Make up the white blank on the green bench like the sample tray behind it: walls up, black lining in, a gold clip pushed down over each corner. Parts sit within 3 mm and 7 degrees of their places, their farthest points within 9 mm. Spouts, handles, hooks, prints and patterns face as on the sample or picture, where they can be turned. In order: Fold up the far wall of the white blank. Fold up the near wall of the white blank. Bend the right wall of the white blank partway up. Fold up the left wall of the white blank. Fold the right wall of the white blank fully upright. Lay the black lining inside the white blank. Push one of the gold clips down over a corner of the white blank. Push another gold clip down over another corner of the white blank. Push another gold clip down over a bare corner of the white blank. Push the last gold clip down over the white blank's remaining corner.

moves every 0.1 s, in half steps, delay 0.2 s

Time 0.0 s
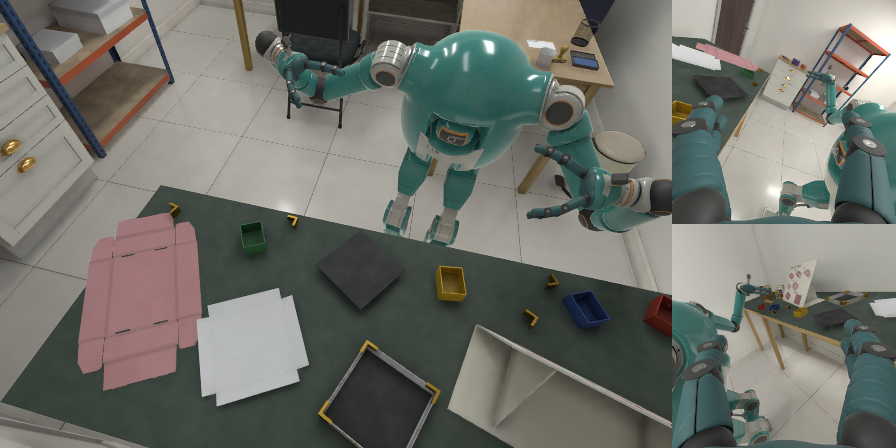C554 R493636464565507424425518437126t500425646i512574647m488574647e491688541 L614636382403508522517458589126t500575645i512426647m488426647e693692406

hold
R500494500e498502487 L500494500
R501478502e496500470 L499478502e506476502
R501462502498500501500e495488459 L501460502498500501500e510456503
R501450502e492476458 L501448502e510444503
R499448502e492468464 L502444501e506442500
R499454502e496466472 L500452500e503448505
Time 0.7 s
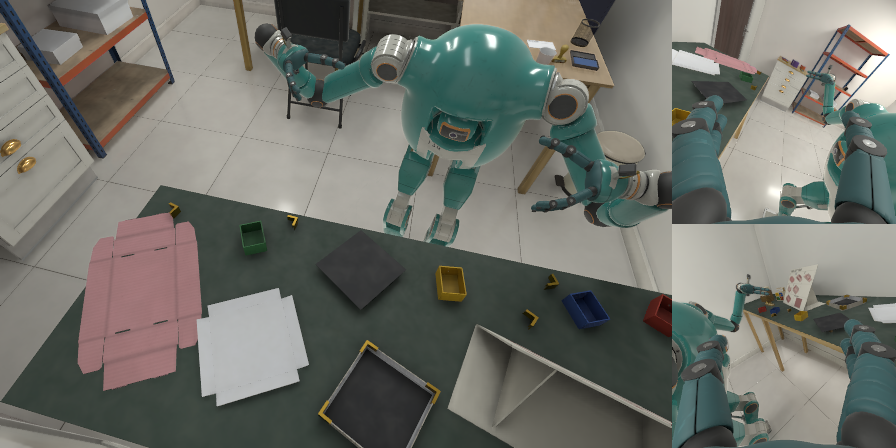C554 R493628465565506424425517437126t500425646i512574647m488574647e490685533 L614628382403507522518460590126t500575645i512426647m488426647e695684406

R500458500500500500500e500466477 L500458500e503450509
R498462499e504466478 L500464500e504454514
R499476498502500499500e512472481 L499478498e504458522
R499494496e513486485 L497498495502500499500e504476520
R499504498e506498493
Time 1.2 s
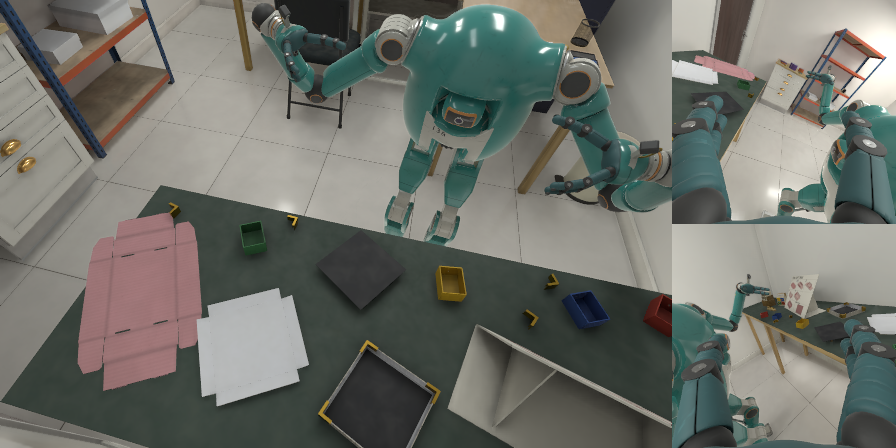C554 R493617465565506424425518437126t500425646i512574647m488574647e490676526 L614616382403507523518460590126t500575645i512426647m488426647e696670409

Re498502499 L501506498
hold
L499496502
R501498498502500501500 L499496502501500498500
R503502488505502506500 L501500498504498493500
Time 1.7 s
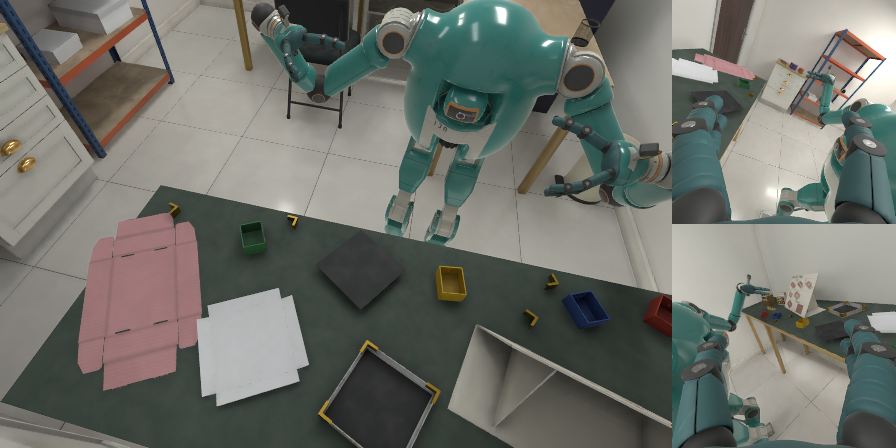C554 R493618464565506424425518437126t500425646i512574647m488574647e491676525 L614618382403507523518458589126t500575645i512426647m488426647e696670410

R508508479509504511500 L499502496508496488500
R513514464513506519500 L498504493514494481500
R516520453518506524500 L498504493518490476500
R518522445520506525500 L498506491520488475500
R519524441520508525500 L497506491520488475500
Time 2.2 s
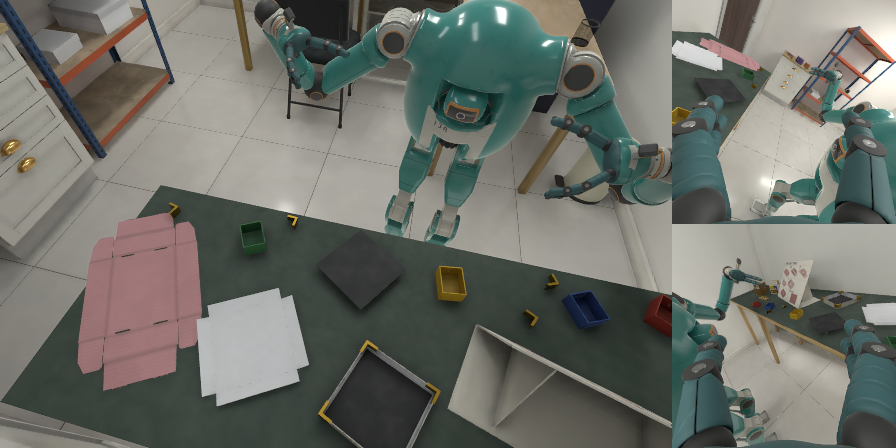C554 R496621457560523424420514441126t500425646i512574647m488574647e488672525 L613619381404519519507448585126t500575645i512426647m488426647e701663408

R519526437521508527500 L497508489520486475500
R519526435521508527500 L497508489518484474500
R521528435519508527500 L497508489518484474500
R522530433517510526500 L497508491518484476500
R522532433517510526500 L495508488517482478500
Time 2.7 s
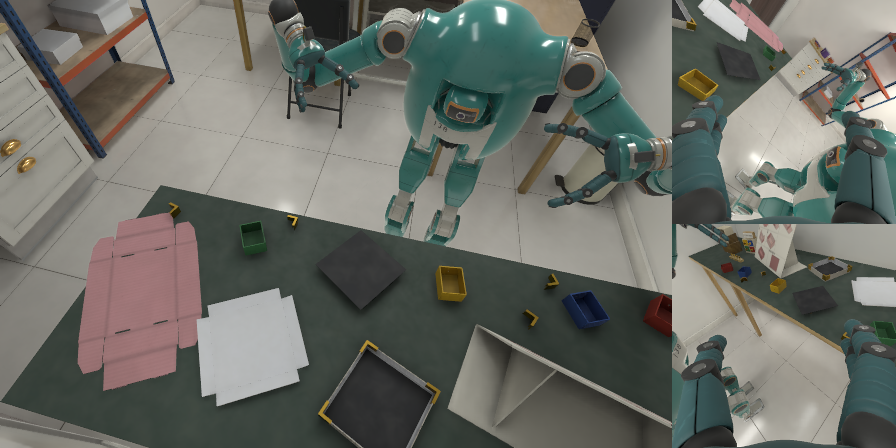C554 R501629440546551427414504449126t500425646i512574647m488574647e479662522 L613621377409539512481434573126t500575645i512426647m488426647e708650405

R522534432519508527500e465444463 L495508488517480478500
R523534430519508527500e466436452 L497510489517478478500
R522536432519510527500e468430447 L495510488515476477500
R522538433517510526500e473432438 L495510488514476479500
R519540435517510526500e480440425 L495512488514476479500
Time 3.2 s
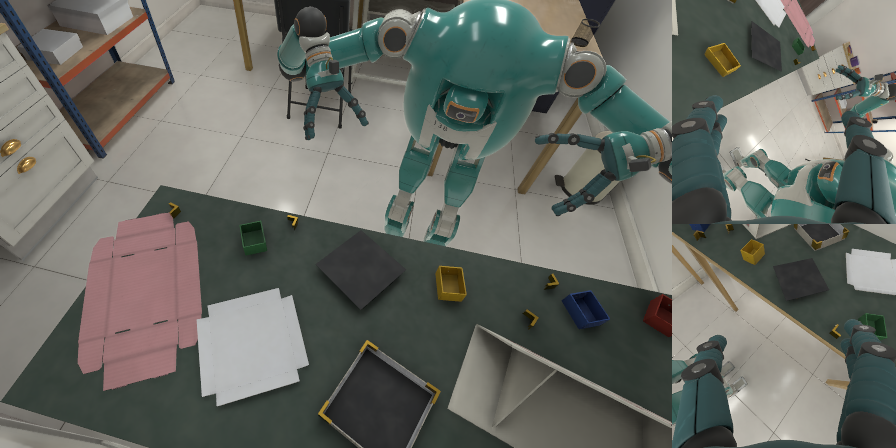C554 R507639421525572435411490455126t500425646i512574647m488574647e470645511 L612625374418557502454430555126t500575645i512426647m488426647e711637402

R519538437517510526500e491454410 L495510488514474481500
R518540439517510526500e505474399 L495510488514474481500
R519544441517508526500 L496514486511472483500
R518544445517508526500 L496512486509472484500
R516536461515506521500 L495514488509472484500
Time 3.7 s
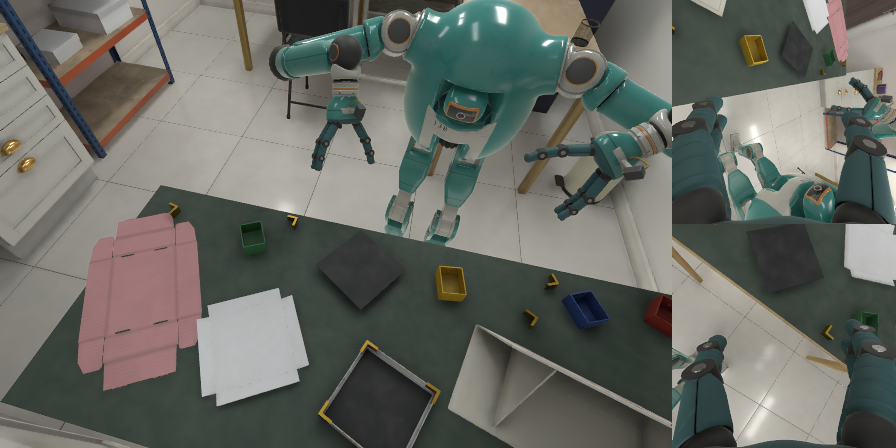C554 R513651404499585448413474459126t500425646i512574647m488574647e469635486 L611628370430571491430435531126t500575645i512426647m488426647e710625399

R510524474508504515500e515494450 L495512488509470484500
R504514487504502507500e507490477 L495512490508468486500
R501504496501502502500 L495514490506468485500
L495514490506468487500
R501502502 L495518490505468489500
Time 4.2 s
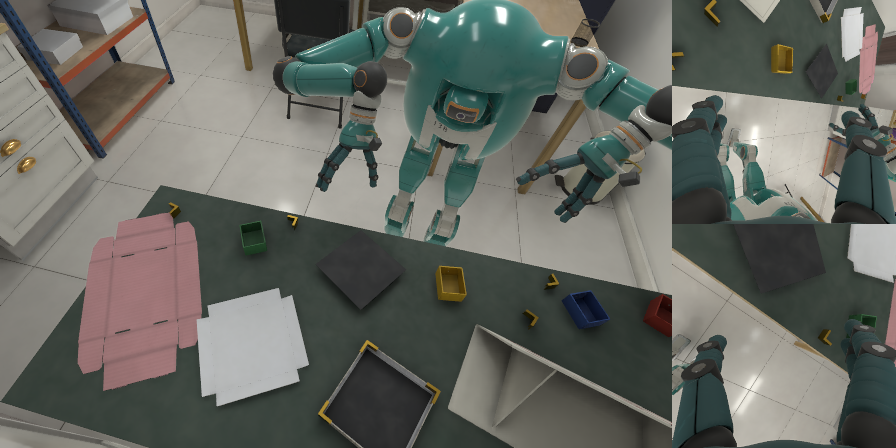C554 R515657398486588454415466460126t500425646i512574647m488574647e473634473 L610632366446581480417445503126t500575645i512426647m488426647e706619395

L495516490503468488500
L495516490501468488500
L495516490501466490500
L495516490500466492500
L497518491498466491500
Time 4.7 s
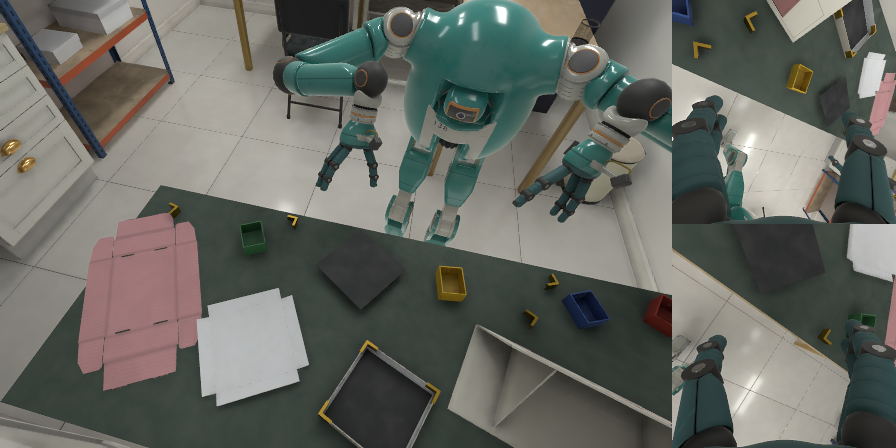C554 R515657398486588454415466460126t500425646i512574647m488574647e473634473 L609637363463587468415454475126t500575645i512426647m488426647e698617390

L496518493496466493500
L496514493495474494500
L497510495497482497500
L499506498501490498500
hold
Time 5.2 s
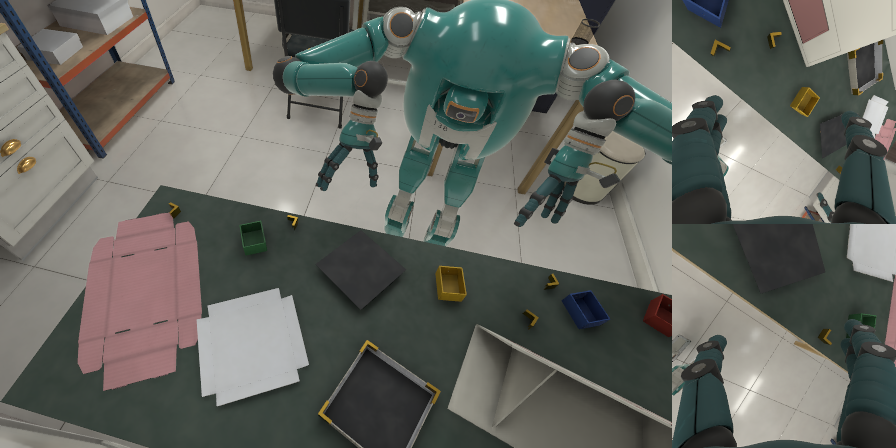C554 R515657398486588454415466460126t500425646i512574647m488574647e473634474 L608641361478588458422458454126t500575645i512426647m488426647e690617386

L502500501500500500500
hold
hold
B504498497
B511494492
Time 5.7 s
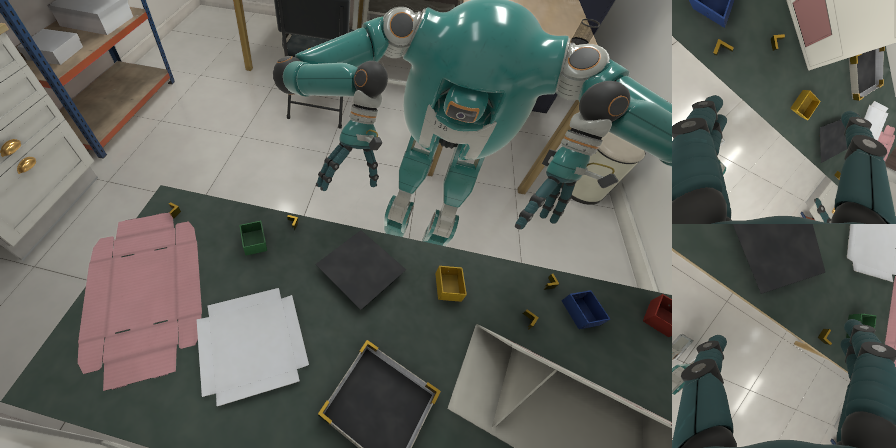C554 R515657398486588454415466460126t500425646i512574647m488574647e473634474 L608641361479588458422458453126t500575645i512426647m488426647e690617385

R497502497 B519489485
L493502496 B527484479
B535479474
B542475469
B547472464
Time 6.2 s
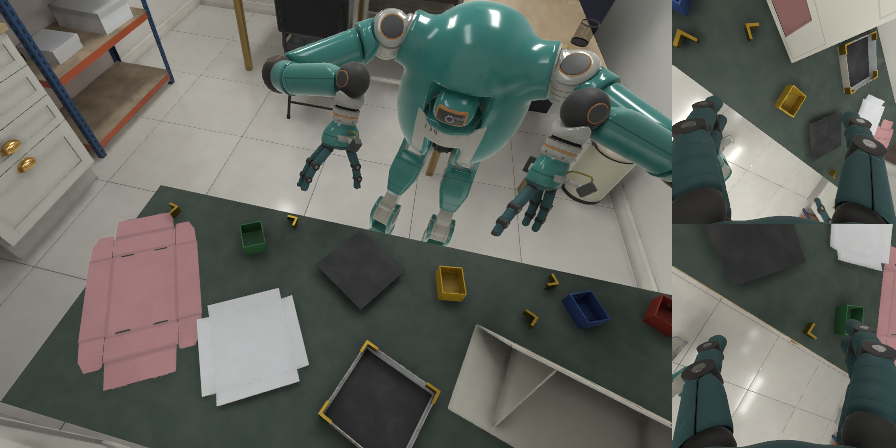C554 R499657396483588455413466466126t500425646i512574647m488574647e461634474 L589641353476588459420458458126t500575645i512426647m488426647e672617372

B550469461
B554466459
B556465457
B557465456
B557465456
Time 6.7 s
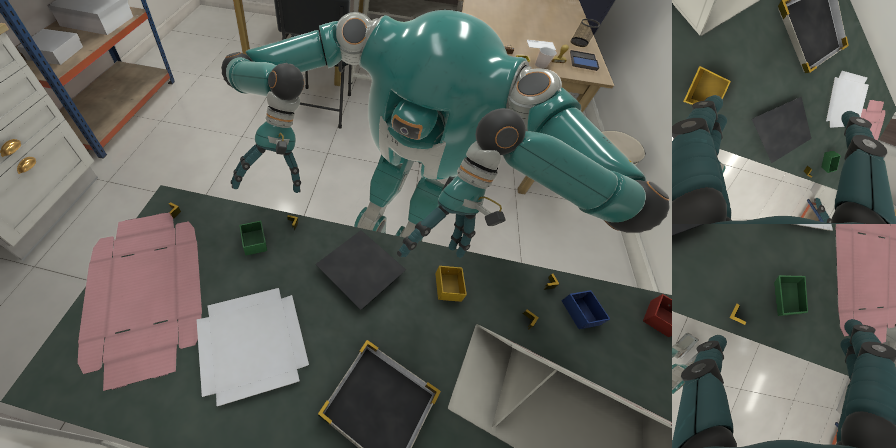C554 R457657394477588458408466479126t500425646i512574647m488574647e432634477 L540641338470588463414458470126t500575645i512426647m488426647e624617345

B556465457
B553467459
B550469461
B545473465
B539476470
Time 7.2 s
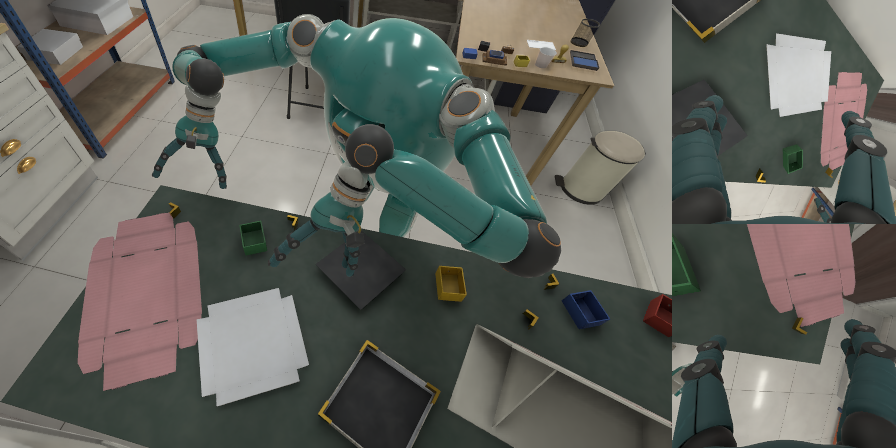C554 R412657400471588463406466494126t500425646i512574647m488574647e401634486 L485642332465588468410459485126t500575645i512426647m488426647e570617324

B532480475
B526485480
B518490486
B510495492
hold
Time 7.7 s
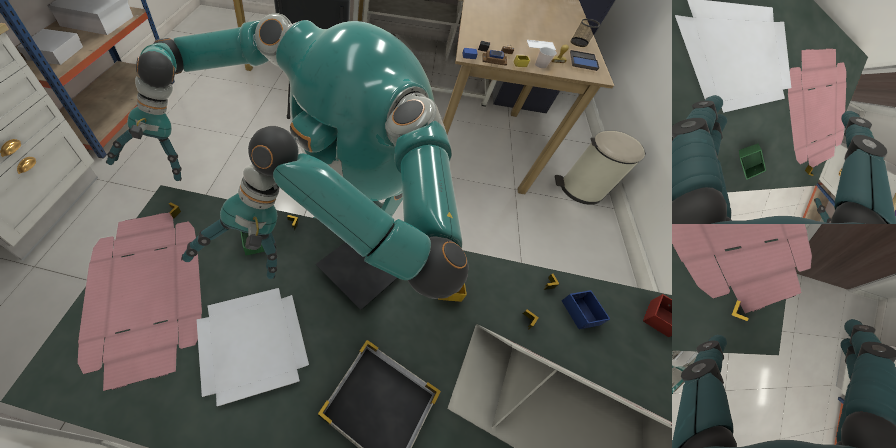C554 R388657407468588465406466503126t500425646i512574647m488574647e386634493 L455642332462588472409459493126t500575645i512426647m488426647e539617317

hold
hold
hold
hold
R513500479498500499500e497490482 L508506486502500492500
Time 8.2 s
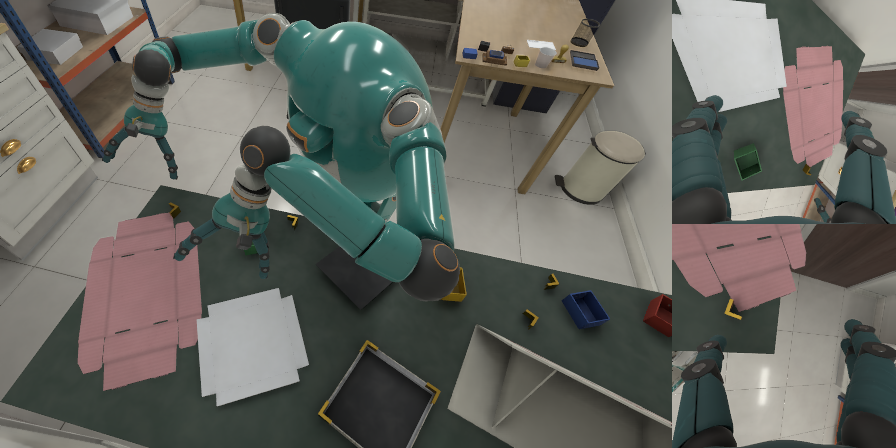C554 R388657407467588466406466503126t500425646i512574647m488574647e385634494 L454641332462588472409458493126t500575645i512426647m488426647e538617316

R526498455496500499500e495484461 L522512469505498485500
R536496434494500498500e496496436 L535522446504498480500
R545498419491498495500 L546530430502498480500
R549500412492498493500 L551532425500496479500
R551500413492498493500 L549530425497496482500
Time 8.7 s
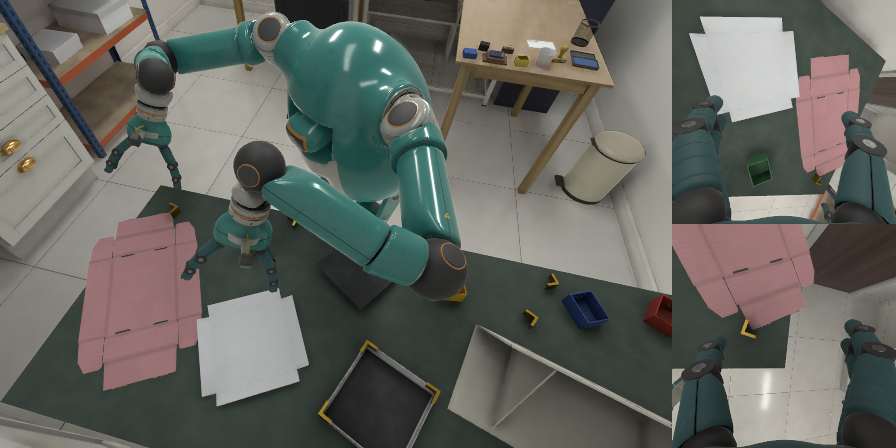C554 R396657394469587462405468504126t500425646i512574647m488574647e385633480 L462646321475593474405472491126t500575645i512426647m488426647e544617316

R551504413492498491500 L549534425499496481500
R549504412492498491500 L549536427502496480500
R549506412492498491500 L546536430503498476500
R549508412492498493500e532512426 L543538433507498471500
R549510412493498496500e536512427 L533534443509496469500
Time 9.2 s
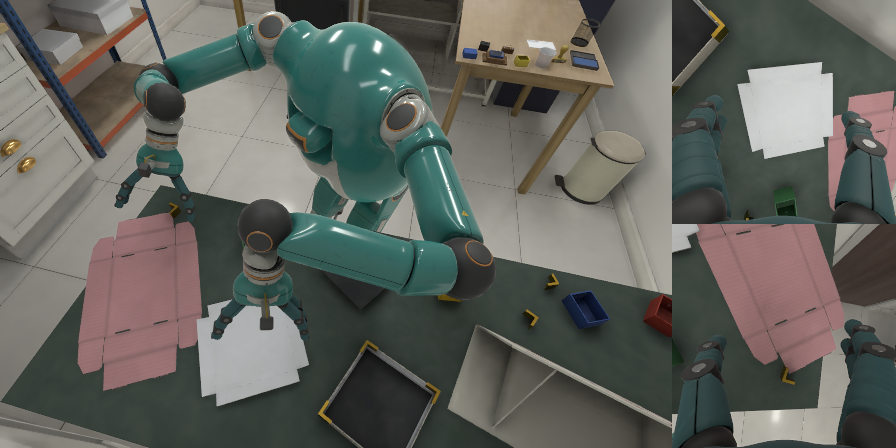C554 R411657370477586455403476504126t500425646i512574647m488574647e391635457 L476656301495597475401491488126t500575645i512426647m488426647e552617317

R548512414493500496500e540506428 L526532454511496470500e467492499
R548514414494500498500e543502431 L522530461511496470500e461482499
R550518415493500502500e547500433 L521526464511496470500e454486499
R550524415494502505500e553500432 L517528470513496469500e448494501
R548526416495502509500e559498434 L514526473512496472500e445496503
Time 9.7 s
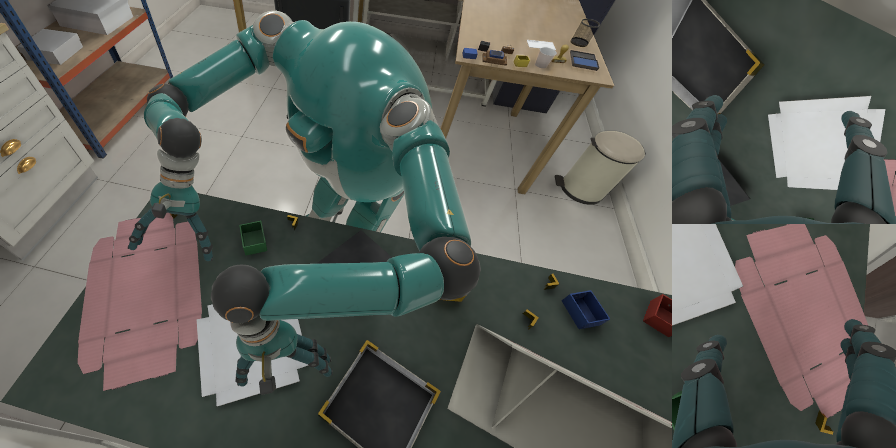C554 R425661346479584451402479505126t500425646i512574647m488574647e403636437 L485665289524596487404522485126t500575645i512426647m488426647e542615316

R547530418494504513500 L510520480509496478500e455498503
R546536422494504515500 L507514490505498485500e468500503
R538532440495504515500 L502506494502500492500e483500501
R525520459496504513500
R510514480
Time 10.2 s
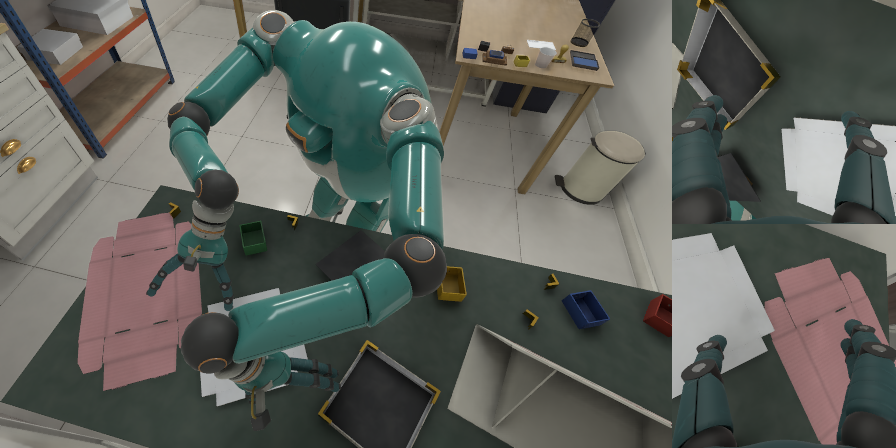C554 R438669325468579448406468509126t500425646i512574647m488574647e421635421 L488669284541591495410540485126t500575645i512426647m488426647e532614317

hold
R499502502
hold
hold
hold
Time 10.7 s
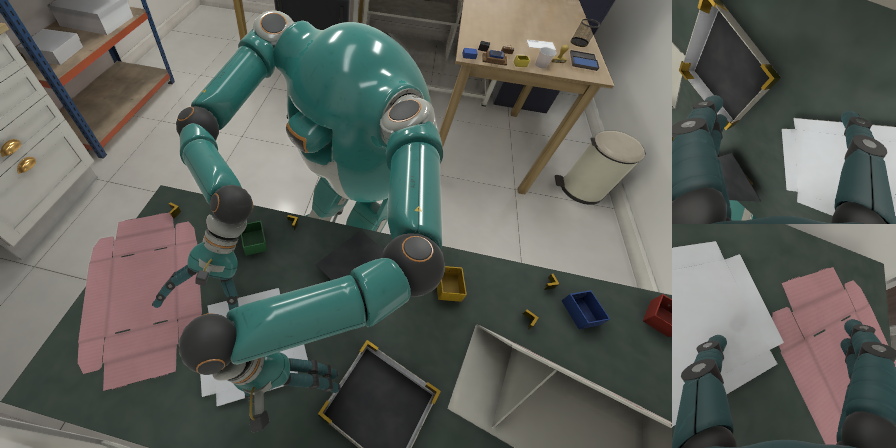C554 R439670322465578447407466511126t500425646i512574647m488574647e424636419 L488669284541591495410540485126t500575645i512426647m488426647e532614317

L502500501
hold
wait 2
R506514500500494500500 L501520502e500500500
R512528501500490500500 L503538505501500498500e499502502
R510532501 L501538504e498506501
